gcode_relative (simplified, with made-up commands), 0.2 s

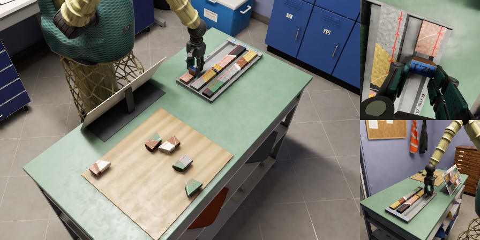R 581 49 65, -1 0 -100, -99 14 1, 43. Base. Camera 1223 -1081 1210, -35 54 -77, 84 54 0

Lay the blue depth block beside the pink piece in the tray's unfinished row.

G91 G1 X-0.9 Y0.5 Z-11.0 A0.0 B0.0 C0.0 S35.4
